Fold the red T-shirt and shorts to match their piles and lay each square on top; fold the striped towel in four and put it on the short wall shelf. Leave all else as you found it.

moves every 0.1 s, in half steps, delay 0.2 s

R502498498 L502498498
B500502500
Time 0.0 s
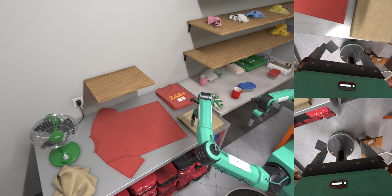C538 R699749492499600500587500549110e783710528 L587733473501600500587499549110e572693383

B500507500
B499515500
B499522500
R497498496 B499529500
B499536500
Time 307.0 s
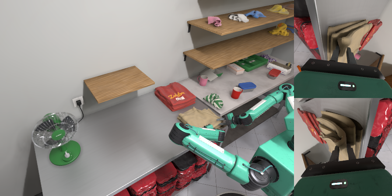C538 R640768514437561548534578447027e753699522 L606769491483560578466422553024e542693413

R516494475 L514494475500500500503
R516490473 L516490473498500500500e505492503
R518486471498500498504 L518486471498500498503e504484501
R515472477493500495500 L516472475493500495500
R510456486487500492500e512444486 L510456484487500492500
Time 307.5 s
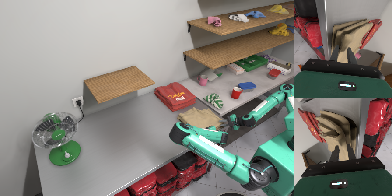C538 R644767507437561547535577446031e755699522 L609768485483561577466423554030e543691413

R504444489484500490500 L505444491484500490500
R503438491484500490500 L503440493484500490500
R501456496489500494500 L501456496489500494500
R502480498 L502480498495500497503
hold
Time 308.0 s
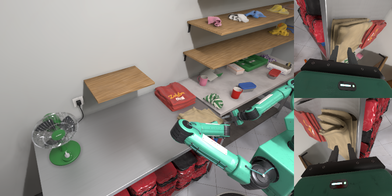C538 R646754505441571539540567438031e759685518 L611755483488571569460433562030e543679405

hold
hold
hold
L502498498
R500498500500500498503
R509488521500498490500
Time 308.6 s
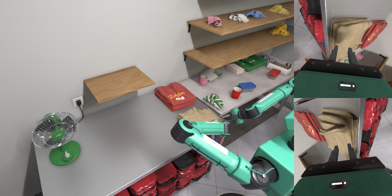C538 R646754505442571539540567437031e759685517 L611755483488571569460433563033e543678405

R524472547500494478500e522452476
R531464568499492472500e526446471
R531466576499492472500e518458477
R528478583499492472500
R526486585499492472503
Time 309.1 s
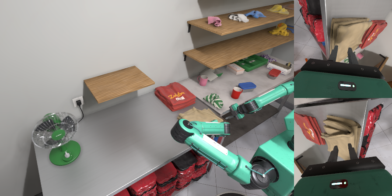C538 R650749514451579537551561439034e763677513 L611755483488571569460433563033e543678405

R524490585500490474500
R522496586498486476500
R520500586496482478500
R518502586497478480503
R516504585497478482500e476514512
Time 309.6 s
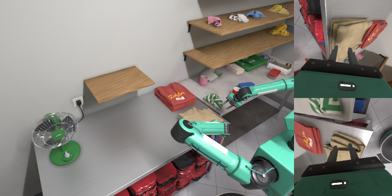C538 R657746540469590531571544445037e763675512 L611755483488571569460433563033e543678405

R514504585497480482500
R512504585499480482500
R510506587499482484500
R510508587497482484500
R510508587498482486503
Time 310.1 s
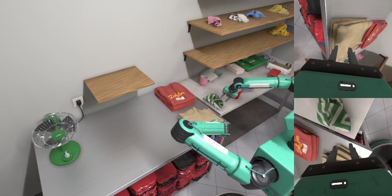C538 R660747561479595524586530458040e758678515 L611755483488571569460433563033e543678405

R510510587498484486500
R510512586500484486500
R506508560500488490500
R502502524
hold
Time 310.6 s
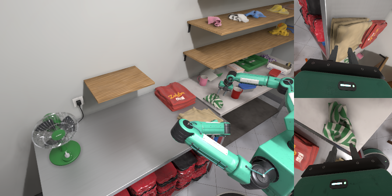C538 R663751587489598518595516473043e742687521 L611755483488571569460433563033e543678405

hold
hold
hold
R498512476507492493500e497488496
R499526454514484486500
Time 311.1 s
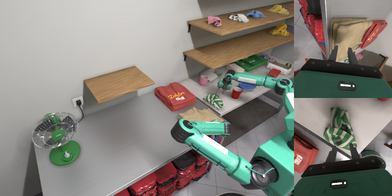C538 R663751589490598518595515474043e742687521 L611754483488571569460433563033e543678405

R499530445517480483500
R501532447519480483500
R502534449520478485500e511506502
R504536453520478487500e517514503
R505534457521478494500e520510501
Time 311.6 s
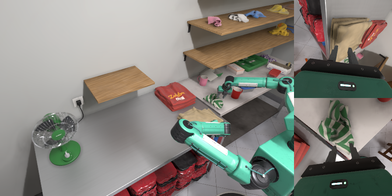C538 R663757579498596529599506488043e744683519 L611755483488571569460433563033e543678405

R503534457522478498500e529518501
R503532459522476500500e533530505
R507532466520478501500e529526503
R505518479512486502500e514514502
Re502508502
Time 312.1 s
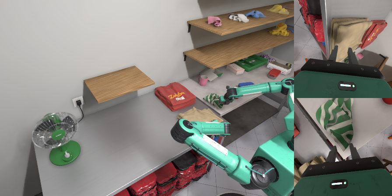C538 R664767567495588548600500510043e751687520 L611754483489571569460433563033e543678405

hold
hold
R498512502498496500500
R497526505496490499500
R497532507494488499500
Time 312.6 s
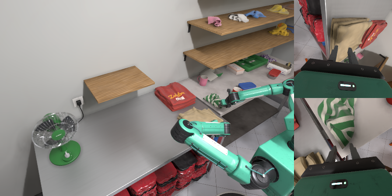C538 R664770565491585552599500516043e754689520 L611755483488571569460433563033e543678405

R495530507494488499500
R495530505494488499500
R494528503496488499500
R498516502498492498500
hold
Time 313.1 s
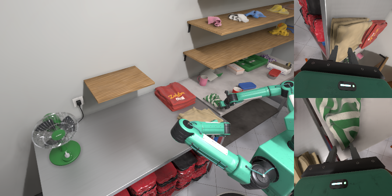C538 R663779567487588546596500527043e753694521 L611755483488571569460433563033e543678405

R500496498
hold
R500498498
hold
R500498498500500500493
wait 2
